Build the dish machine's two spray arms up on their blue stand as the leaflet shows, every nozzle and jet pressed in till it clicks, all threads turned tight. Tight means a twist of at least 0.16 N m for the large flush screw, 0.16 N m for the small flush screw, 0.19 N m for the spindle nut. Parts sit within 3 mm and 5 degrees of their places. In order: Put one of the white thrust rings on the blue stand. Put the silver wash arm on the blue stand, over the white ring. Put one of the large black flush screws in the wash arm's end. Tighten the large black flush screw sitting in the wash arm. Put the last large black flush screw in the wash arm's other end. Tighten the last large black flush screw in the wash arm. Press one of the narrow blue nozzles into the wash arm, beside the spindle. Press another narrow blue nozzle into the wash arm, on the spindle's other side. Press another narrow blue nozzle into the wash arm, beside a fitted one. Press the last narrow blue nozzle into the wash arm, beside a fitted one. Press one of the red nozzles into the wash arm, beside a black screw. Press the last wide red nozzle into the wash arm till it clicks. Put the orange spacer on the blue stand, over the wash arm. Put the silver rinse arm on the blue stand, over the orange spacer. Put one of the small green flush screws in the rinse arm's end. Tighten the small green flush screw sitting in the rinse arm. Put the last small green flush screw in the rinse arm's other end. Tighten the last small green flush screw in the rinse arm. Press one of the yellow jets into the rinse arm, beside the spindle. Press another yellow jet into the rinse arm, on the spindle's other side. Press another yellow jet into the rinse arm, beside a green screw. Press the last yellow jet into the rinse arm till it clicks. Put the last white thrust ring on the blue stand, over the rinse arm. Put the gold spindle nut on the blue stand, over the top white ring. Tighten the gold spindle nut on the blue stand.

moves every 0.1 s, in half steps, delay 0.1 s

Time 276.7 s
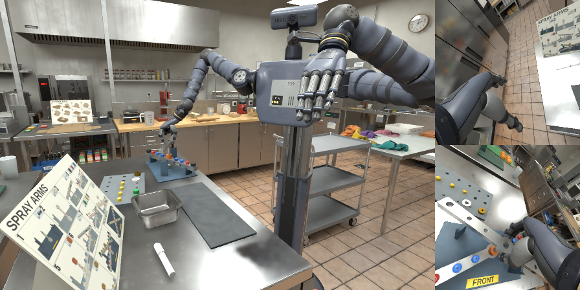C515 R433581572500600499400500497030t515520624i524565626m506564625r490542556l478542551e489468608 L552517379500600500560500580096t515512623i521394624m504394625r487393622l472396602e638508398

hold
hold
hold
hold
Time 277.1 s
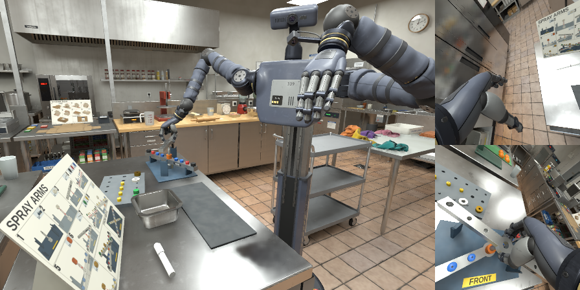C515 R433581572500600500400500497030t515520624i524565626m506564625r490542556l478542551e489468608 L552517379500600500560500580096t515512623i521394624m504394625r487393622l472396602e638508398

hold
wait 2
R498506497500498500500
R495516493497496500500
R495520496
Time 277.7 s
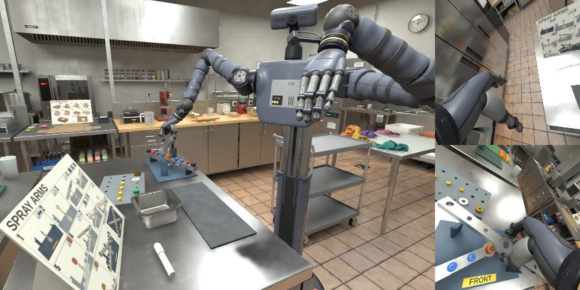C515 R433583571500600499400500495030t515520624i524565626m506564625r490542556l478542551e488470608 L552517379500600500560500580096t515512623i521394624m504394625r487393622l472396602e638508398

R496520498498498501500
R499520498
R500520500
R502520499
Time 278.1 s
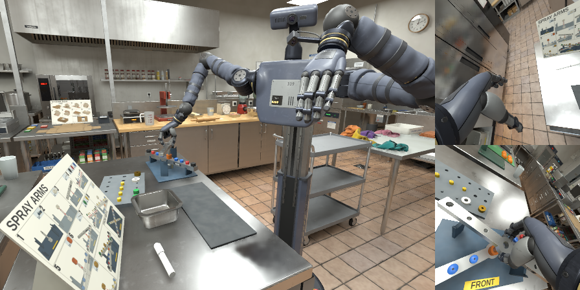C515 R432588571500600498400500494030t515520624i524565626m506564625r490542556l478542551e486475609 L552517379500600500560500580096t515512623i521394624m504394625r487393622l472396602e638508398

R503520500
R502516499t503536488m499485494r500501500
R500512500
R500506500
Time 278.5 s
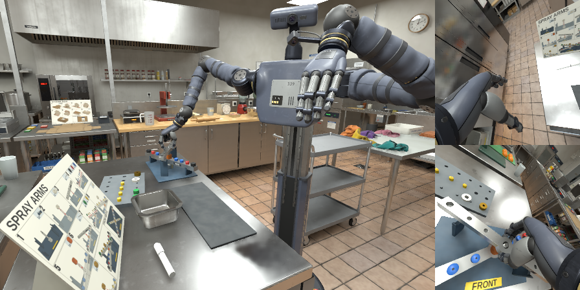C515 R432592571500600498400500494030t515520624i524565626m505564625r490543556l478542551e485478609 L552517379500600500560500580096t515512623i521394624m504394625r487393622l472396602e638508398

hold
hold
hold
R502502499
